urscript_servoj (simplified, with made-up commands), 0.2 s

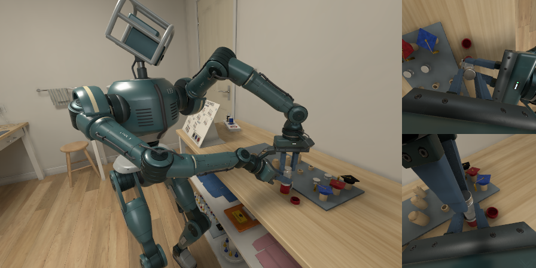R joints 65 -14 -93 59 -161 31 -122, 520 289 68, 56 67 -48, 76 -65 -2, 25. L joints 120 -17 147 85 -132 -54 -88, 520 293 115, 0 0 -100, -75 -66 0, 27. Torso joints 358. Base. Camera 750 -343 484, -70 62 -34, 68 74 -5
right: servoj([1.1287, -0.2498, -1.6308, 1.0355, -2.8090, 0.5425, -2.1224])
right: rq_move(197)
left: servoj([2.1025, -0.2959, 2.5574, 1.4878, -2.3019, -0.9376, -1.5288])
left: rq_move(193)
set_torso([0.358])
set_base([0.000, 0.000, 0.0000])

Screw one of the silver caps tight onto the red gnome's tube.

right: servoj([1.1326, -0.2468, -1.6369, 1.0366, -2.7945, 0.5252, -2.1353])
right: rq_move(217)
left: servoj([2.1050, -0.2886, 2.5667, 1.4854, -2.3111, -0.9337, -2.0215])
left: rq_move(217)
